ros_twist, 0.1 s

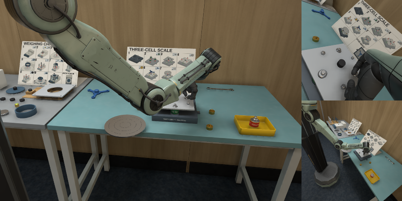R 695 213 941, 1 0 -100, 22 98 0, 7, tips 22 38 129, 24 75 130, 8 52 90, -14 48 80. Base. Camera 19 -536 1405, 47 77 -44, 86 -52 0

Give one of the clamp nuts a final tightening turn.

twist: {linear: {x: -0.001, y: -0.068, z: -0.002}, angular: {x: 0.03, y: 0.03, z: 0.86}}
gripper: {position: 0.007}
thumb: {thumb_x: 0.000, thumb_y: 0.000, thumb_z: 0.000}
index: {index_x: 0.000, index_y: 0.000, index_z: 0.000}
middle: {middle_x: 0.000, middle_y: 0.000, middle_z: 0.000}
ring: {ring_x: 0.000, ring_y: 0.000, ring_z: 0.000}
cmd_vel: {linear: {x: 0.000, y: 0.000}, angular: {z: 0.00}}
